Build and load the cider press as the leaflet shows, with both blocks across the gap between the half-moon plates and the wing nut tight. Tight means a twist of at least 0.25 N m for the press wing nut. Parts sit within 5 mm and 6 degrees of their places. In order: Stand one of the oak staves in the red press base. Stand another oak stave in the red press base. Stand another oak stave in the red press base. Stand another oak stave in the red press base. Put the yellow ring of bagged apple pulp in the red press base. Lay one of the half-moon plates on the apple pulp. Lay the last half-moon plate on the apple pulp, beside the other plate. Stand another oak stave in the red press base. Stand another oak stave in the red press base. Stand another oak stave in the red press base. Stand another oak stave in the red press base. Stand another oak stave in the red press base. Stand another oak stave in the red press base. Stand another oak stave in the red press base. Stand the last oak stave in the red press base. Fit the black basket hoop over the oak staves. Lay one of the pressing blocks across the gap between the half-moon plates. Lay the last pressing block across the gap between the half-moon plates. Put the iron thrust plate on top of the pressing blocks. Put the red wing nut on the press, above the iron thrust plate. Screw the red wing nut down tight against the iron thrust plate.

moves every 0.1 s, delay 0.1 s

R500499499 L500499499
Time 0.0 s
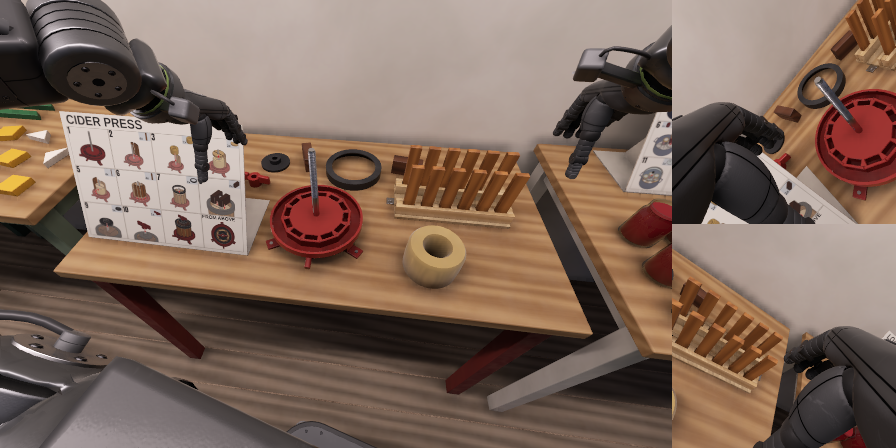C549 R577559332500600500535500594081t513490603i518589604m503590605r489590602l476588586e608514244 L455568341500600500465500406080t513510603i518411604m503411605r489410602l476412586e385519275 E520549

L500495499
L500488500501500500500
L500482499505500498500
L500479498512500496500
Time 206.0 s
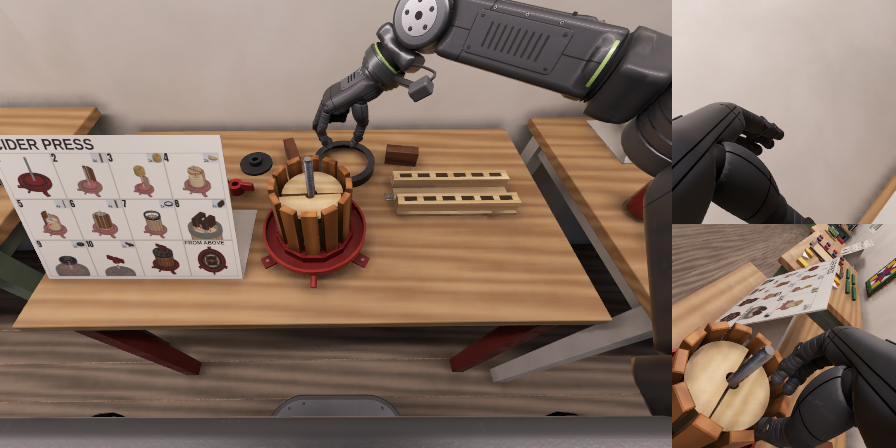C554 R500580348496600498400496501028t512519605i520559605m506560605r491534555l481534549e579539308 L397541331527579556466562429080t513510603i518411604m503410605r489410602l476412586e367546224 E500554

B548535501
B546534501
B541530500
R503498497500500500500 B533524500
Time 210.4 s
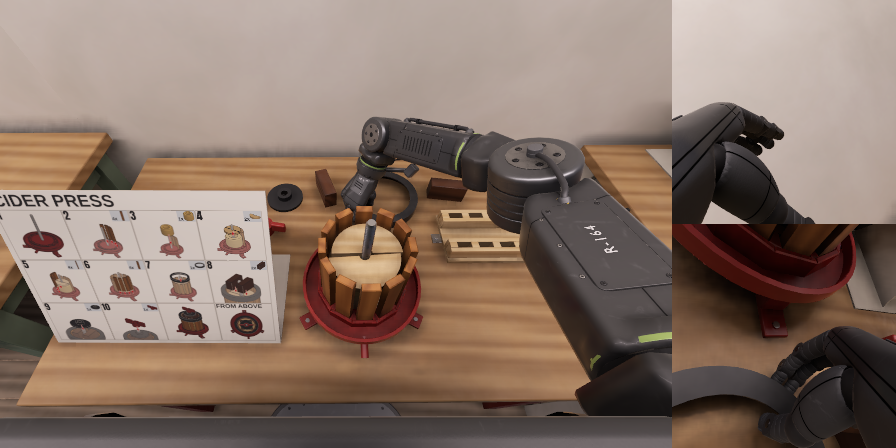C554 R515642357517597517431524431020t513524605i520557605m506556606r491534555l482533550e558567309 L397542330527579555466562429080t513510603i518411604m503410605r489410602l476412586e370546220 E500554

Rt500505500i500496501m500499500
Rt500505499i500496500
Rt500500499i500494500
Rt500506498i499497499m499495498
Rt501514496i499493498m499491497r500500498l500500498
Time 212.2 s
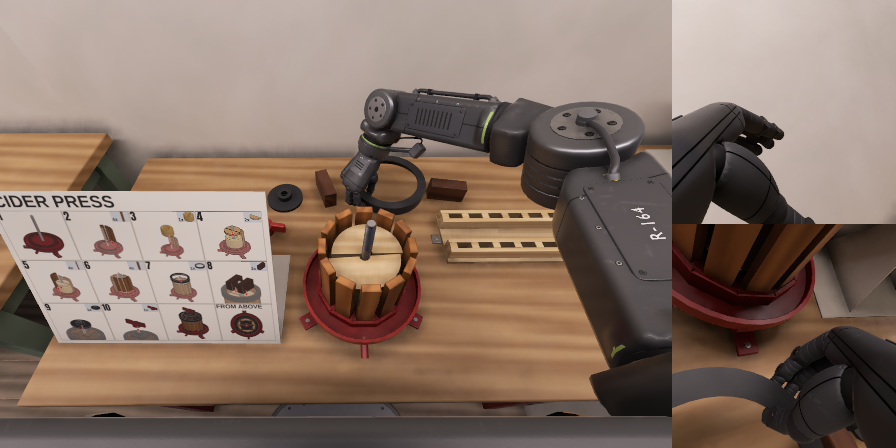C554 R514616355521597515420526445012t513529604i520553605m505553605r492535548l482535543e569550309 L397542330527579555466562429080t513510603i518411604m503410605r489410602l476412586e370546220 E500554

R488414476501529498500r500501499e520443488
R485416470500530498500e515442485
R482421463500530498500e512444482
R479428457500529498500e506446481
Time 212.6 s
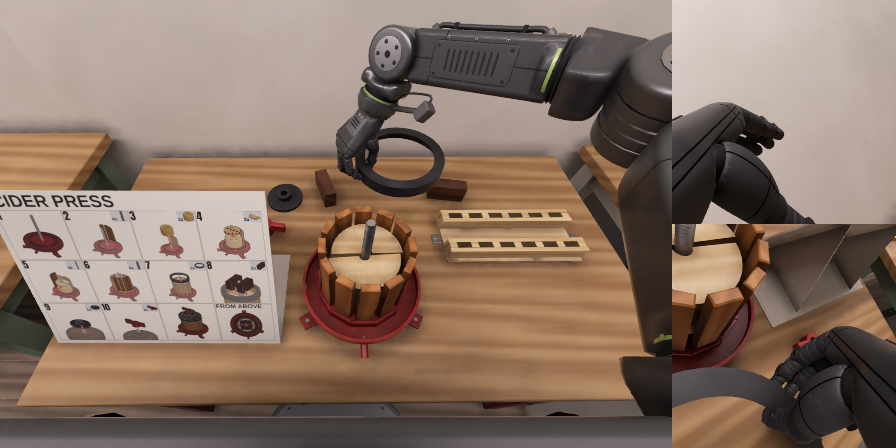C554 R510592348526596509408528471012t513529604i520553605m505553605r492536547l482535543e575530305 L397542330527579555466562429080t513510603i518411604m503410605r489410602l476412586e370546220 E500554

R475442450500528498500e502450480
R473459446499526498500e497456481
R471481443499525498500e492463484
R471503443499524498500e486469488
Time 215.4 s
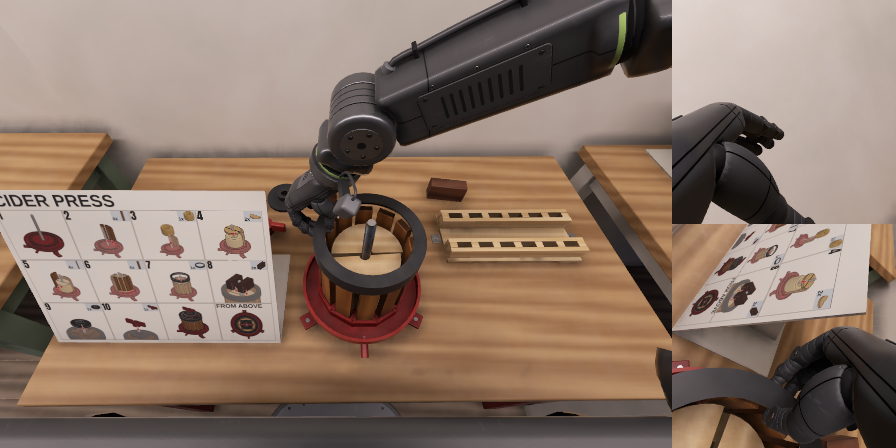C554 R492595314525597495407526525012t511529604i520553605m505553605r492536547l482535543e568512299 L397542330527579555466562429080t513510603i518411604m503410605r489410602l476412586e370546220 E500554

R501506499
R501506499
R501507499t502515495i499492498m500492497
R501507499t501505499i500497499m500497499
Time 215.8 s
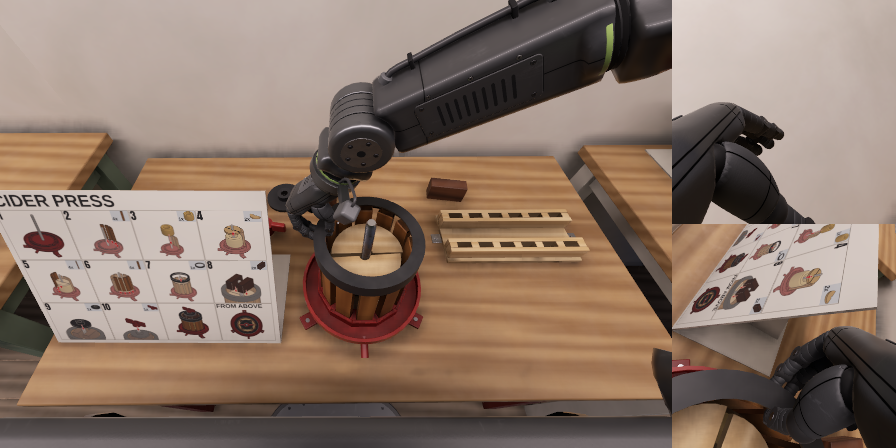C554 R492598314525597495407526525012t511528604i520553605m505553605r492536547l482535543e568513300 L397542330527579555466562429080t513510603i518411604m503410605r489410602l476412586e370546220 E500554

R501506499500500500500t500499500i500501500m500501500
hold
Rt499499499i500502500m500502500
Ri500503500m500502500
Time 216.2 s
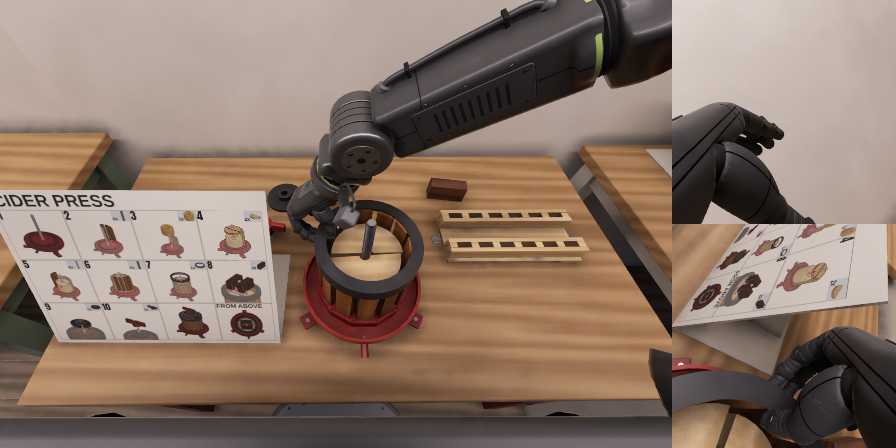C554 R492599314525597495407526525017t512526605i520555605m505555605r492536547l482535543e567514300 L397542330527579555466562429080t513510603i518411604m503410605r489410602l476412586e370546220 E500554

Rt500494500i500506500m500506500r500499501l500500501
Rt501489500i500507500m500507500r500499504l501498502
Rt501492500m500505500r500499503l500499504
Rr500499506l500499503
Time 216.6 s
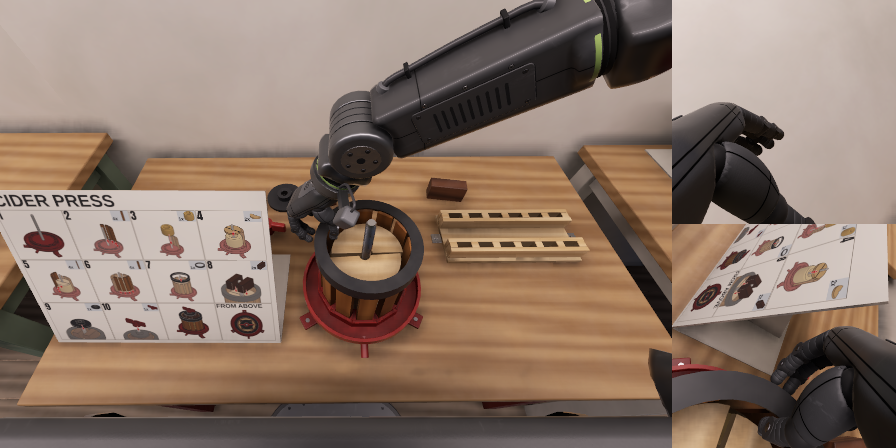C554 R492599314525597495407526525033t512516604i520562605m505562605r492534551l482533546e567514300 L397542330527579555466562429080t513510603i518411604m503410605r489410602l476412586e370546220 E500554

Rt501506500i500496500m500496500r500499505l500500505
Ri500495500m500495500
Ri500495500m500495500
Rt500504500i499494500m500495500
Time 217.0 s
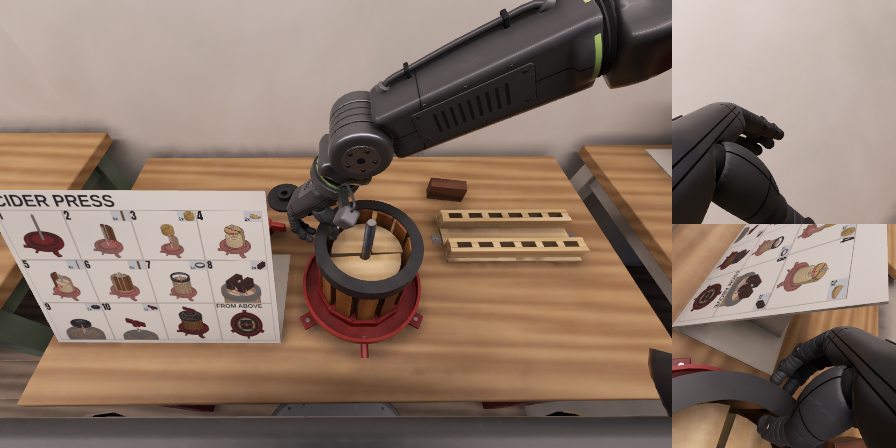C554 R492599314525597495407526525023t513522604i520558605m505558605r492534555l482533550e567514300 L397542330527579555466562429080t513510603i518411604m503410605r489410602l476412586e370546220 E500554

Rt500504500i500495500m500495500
Ri500494500m500494500
Rt500504500i500494500m500494500
Rt500504499i499497499m500498499
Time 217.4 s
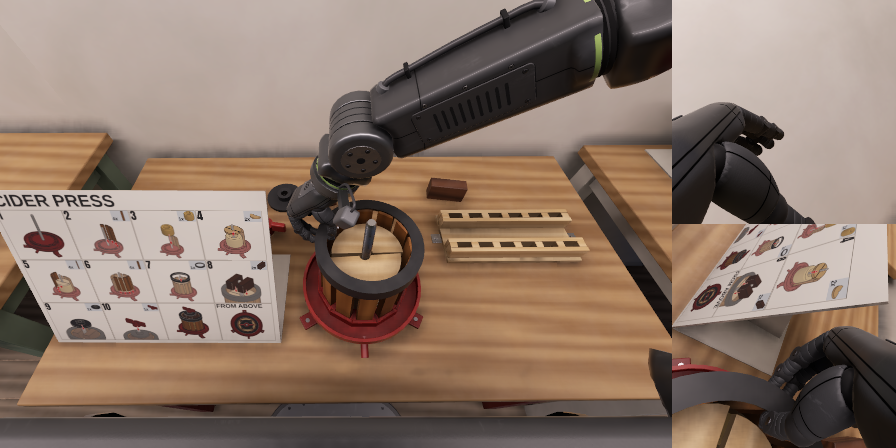C554 R492599314525597495407526525015t513524605i520552606m505552606r492534555l482533550e567514300 L397542330527579555466562429080t513510603i518411604m503410605r489410602l476412586e370546220 E500554

Rt501513496i499495498m500495497r500501498l500500498
Rt502521492i498492496m500492495r500500497
Rt502520492i498491496l501500498
Rt502520493i498489497m499490496r500500498l501501498
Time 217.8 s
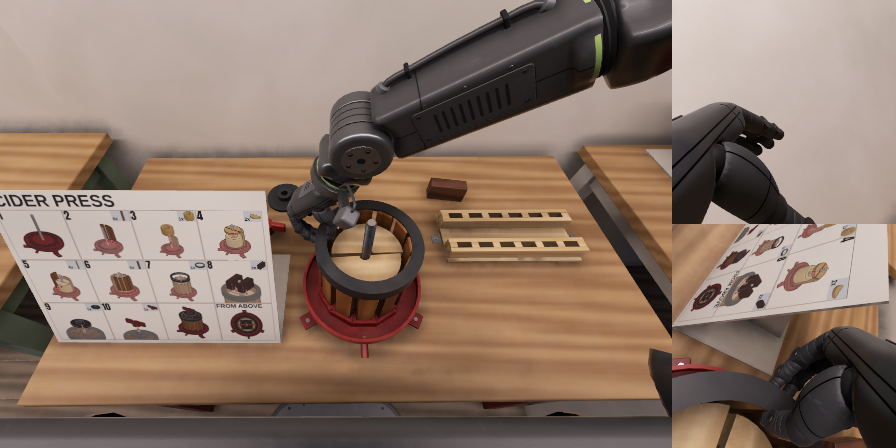C554 R492599314525597495407525525013t513527604i519552605m506552605r492534553l482533548e567514300 L397542330527579555466562429080t513510603i518411604m503410605r489410602l476412586e370546220 E500554

Rr500500498
Rr500500498l500500498
Rr500500498l500500498
hold
Ri499490496r500500498l500500498
hold
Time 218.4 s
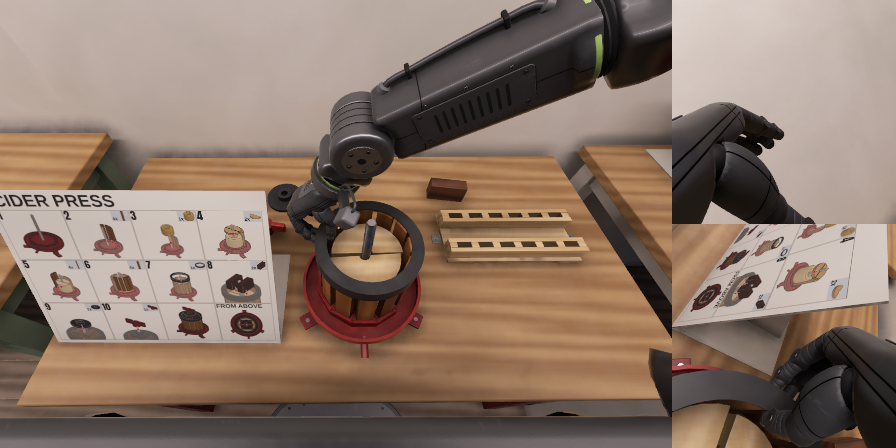C554 R492599314525597495407525525013t513526604i520551605m505551605r492534549l482534544e567514300 L397542330527579555466562429080t513510603i518411604m503410605r489410602l476412586e370546220 E500554

hold
R501497498r500501499l500501499
R500496498t502516494i499493497m500493497
R500497498t500505498i499497499m500498499r499500500l501500500
R500500498t500499500i500501500m500501500r500499501l500499501
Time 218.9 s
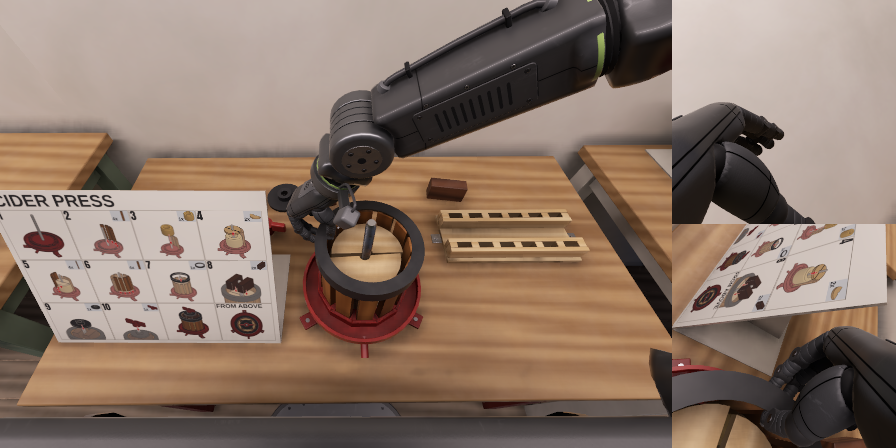C554 R492599314525597495407525525014t513526604i520552605m505552605r492534548l482535543e567513300 L397542330527579555466562429080t513510603i518411604m503410605r489410602l476412586e370546220 E500554

R500501498t500499500i500501500m500501500
Rt500499500i500502500m500502500
Rt500498500i500502500m500502500
Rt500495500i500506500m500505500r500500501l500500501
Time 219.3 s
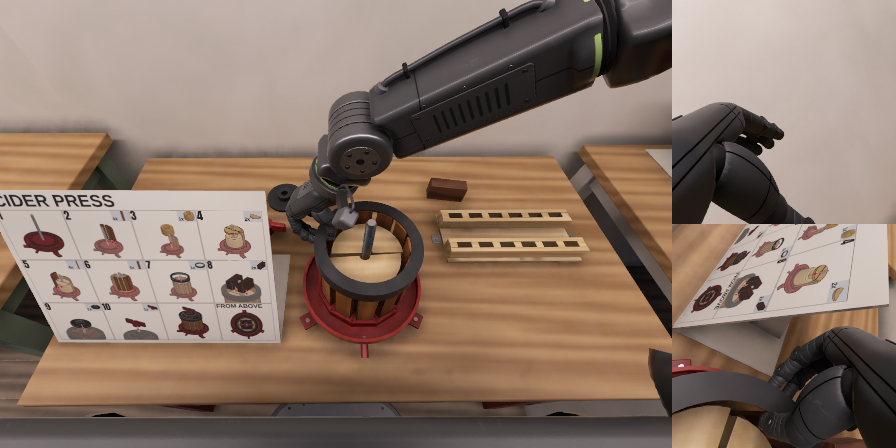C554 R492599313525597495407526525019t513523604i520554605m505555605r492533549l482534544e567513300 L397542330527579555466562429080t513510603i518411604m503410605r489410602l476412586e370546220 E500554

Rt500492500i500508500m500508500r500500503l500500502
Rt500494500l500500503
Rt500497500
R501498499r500500502l500500502
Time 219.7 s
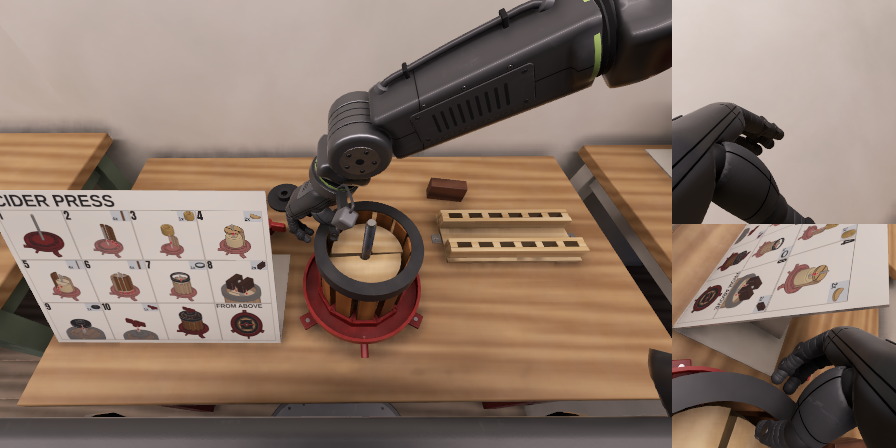C554 R492599313525597495407526525033t512516604i520562605m505562605r492533552l482534547e567513300 L397542330527579555466562429080t513510603i518411604m503410605r489410602l476412586e370546220 E500554

R501490499r500500504l501499503
R502479499e505491493
R505469501501501501500
R512463505501502502500
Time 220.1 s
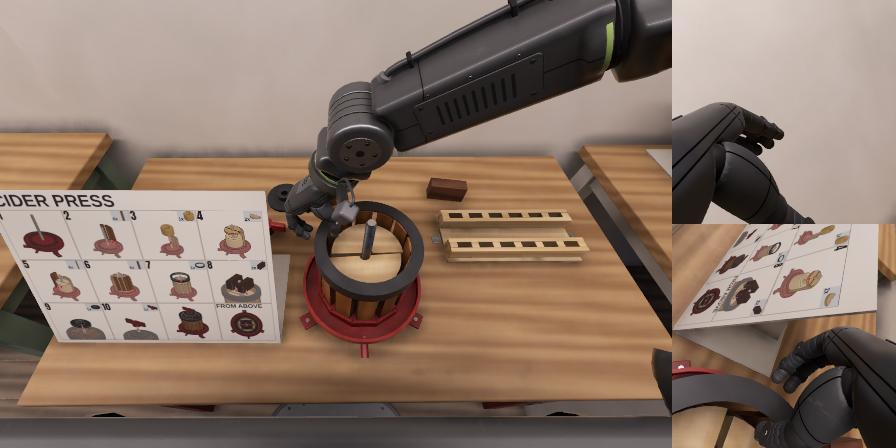C554 R492592314525597495407525526033t512516604i520562605m505562605r492533555l482533550e569511298 L397542330527579555466562429080t513510603i518411604m503410605r489410602l476412586e370546220 E500554

R528459512502506506500
R545457520503511510500
R561457525505515515500e576507461
R571458526507517517500e581515452
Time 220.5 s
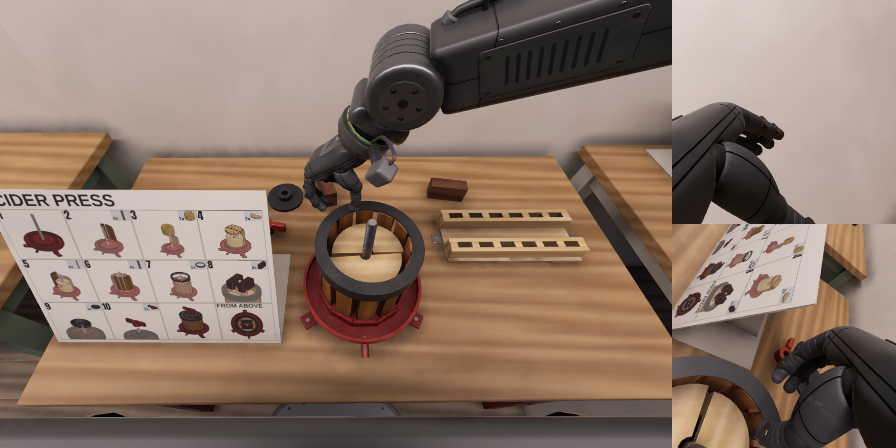C554 R504580319515599496408515536033t512516604i520562605m505562605r492533555l482533550e586510290 L397542330527579555466562429080t513510603i518411604m503410605r489410602l476412586e370546220 E500554

R577460525508519519500e581524443
R580462522510519518500e575533438
R582464518511520518500e566541435
R584466515512520517500e556548434
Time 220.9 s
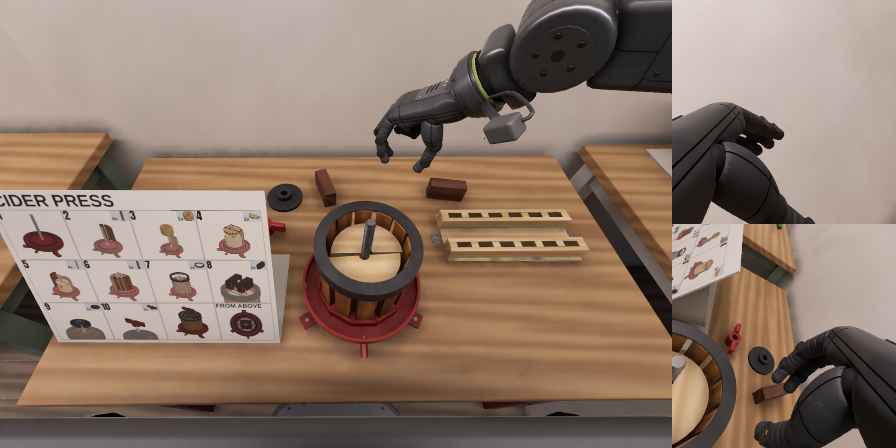C554 R531566328491599508419488557033t512516604i520562605m505562605r492533555l482533550e611520270 L397542330527579555466562429080t513510603i518411604m503410605r489410602l476412586e370546221 E500554

R585467511512520516500
R585469508513520515500
R586470505514520515500
R586471501515520514500
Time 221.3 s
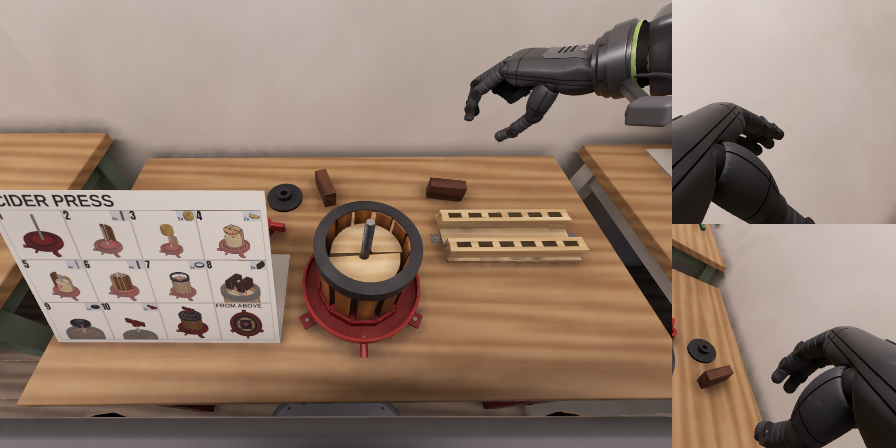C554 R555556332478595524435468569033t512516604i520562605m505562605r492533555l482533550e625539249 L397542330527579555466562429080t513510603i518411604m503410605r489410602l476412586e370546221 E500554

R586471497516520513500
R585472494517520511500e502558457
R581475490516519510500
R574478488514516508500
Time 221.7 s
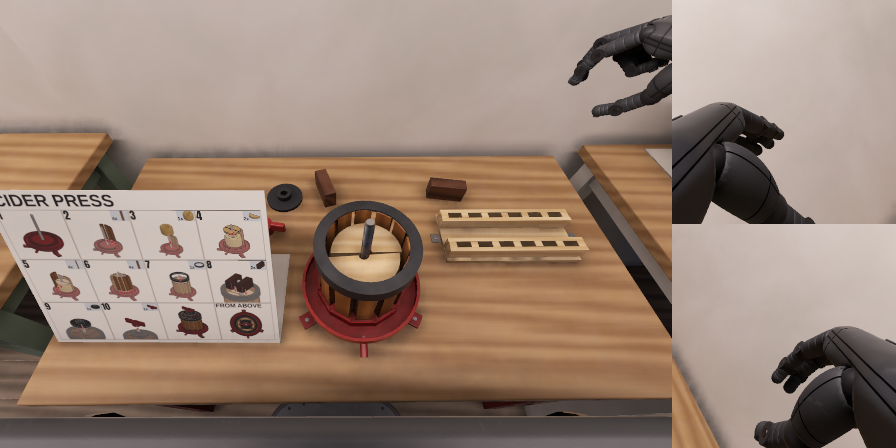C554 R582546331473584546457446572033t512516604i520562605m505562605r492533555l482533550e627558234 L397542331527579555466562429080t513510603i518411604m503410605r489410602l476412586e369546221 E500554

R559483489509511505500
R542487491506507503500
R524493494
hold
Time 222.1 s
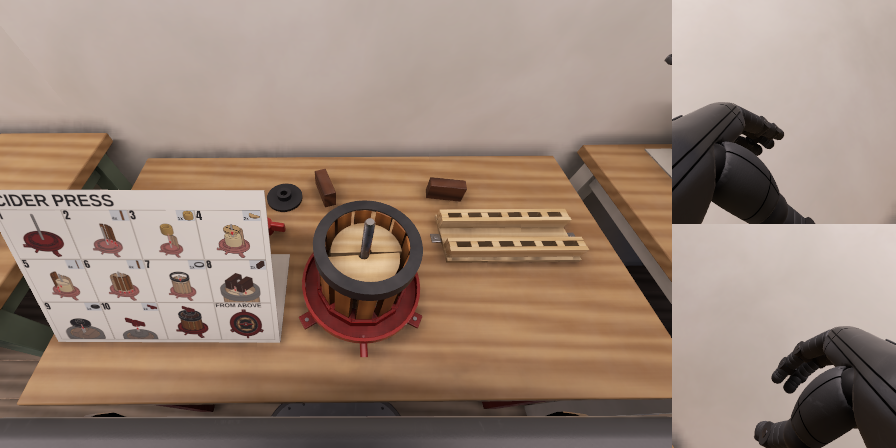C554 R599542328474578556467438571033t512516604i520562605m505562605r492533555l482533550e625565229 L397542331527579555466562429080t513510603i518411604m503410605r489410602l476412586e369546221 E500554

R504498498
hold
hold
hold
B501498496
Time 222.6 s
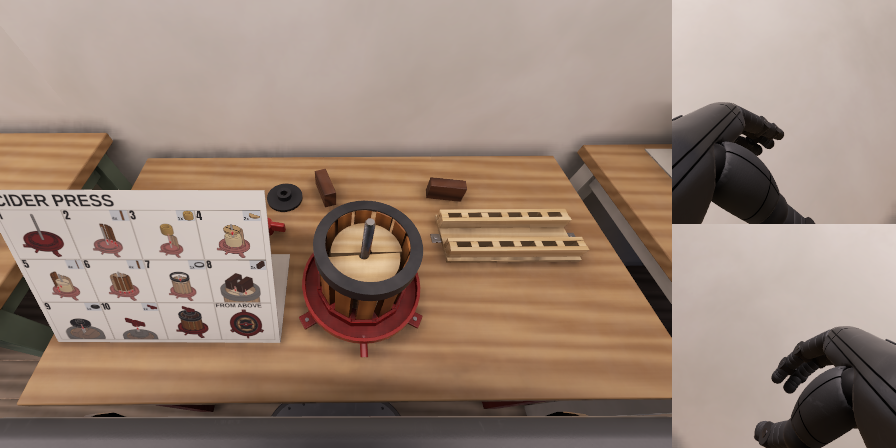C554 R599541328474578556467438571033t512516604i520562605m505562605r492533555l482533550e625566229 L397542331527579555466562429080t513510603i518411604m503410605r489410602l476412586e369546221 E500554

B502490485
B504480470
B506470455
B507463442
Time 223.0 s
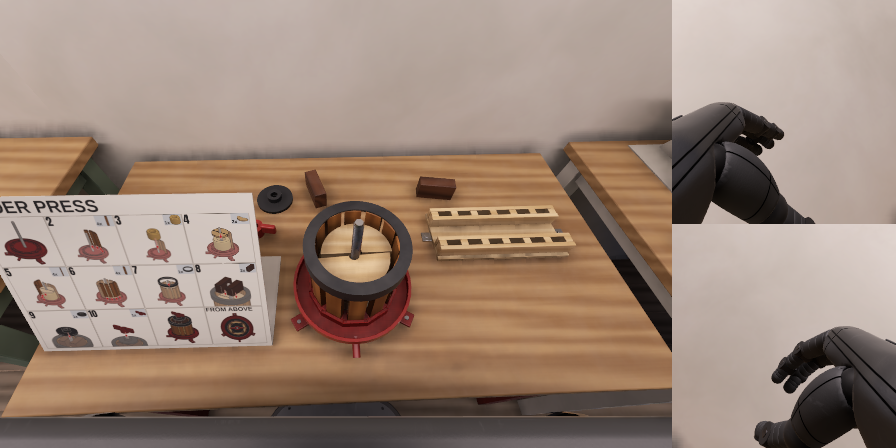C554 R600541328474578557467438571033t512516604i520562605m505562605r492533555l482533550e629566227 L398542331527579556466562429080t513510603i518411604m503410605r489410602l476412586e373546225 E500554

B508457434
B508454430
B508454430
B507457433
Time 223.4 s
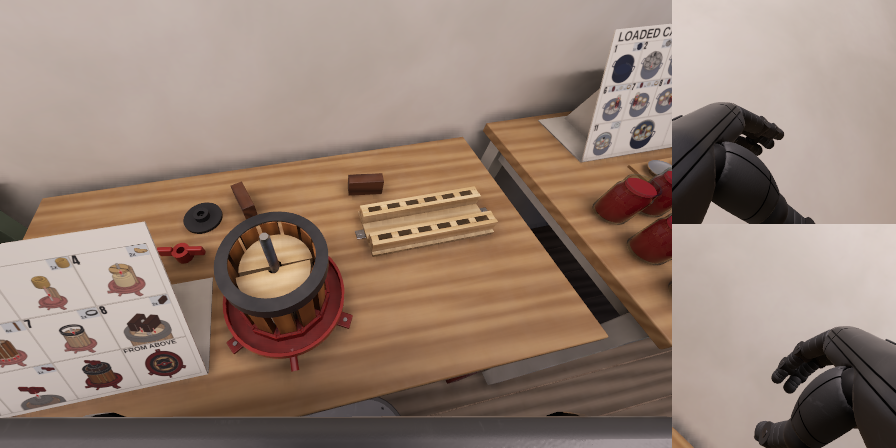C554 R599541328474578556467438571033t512516604i520562605m505562605r492533555l482533550e628566225 L397542330527579555466561429080t513510603i518411604m503410605r489410602l476412586e372546224 E500554

B506462442
B505470454
B504480469
B503491485
